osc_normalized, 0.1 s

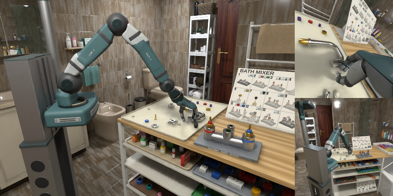R 633 31 909, 1 12 -99, 99 -14 -1, 25, tips 15 27 124, 24 67 126, 6 67 125. Base. Camera 357 -923 1359, 6 95 -31, 100 -8 -4

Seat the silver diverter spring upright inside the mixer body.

[0.003, 0.003, -0.007, 0.000, 0.000, 0.000, 0.47, 0.000, 0.000, 0.000, 0.000, 0.000, 0.000, 0.000, 0.000, 0.000, 0.000, 0.000, 0.000]
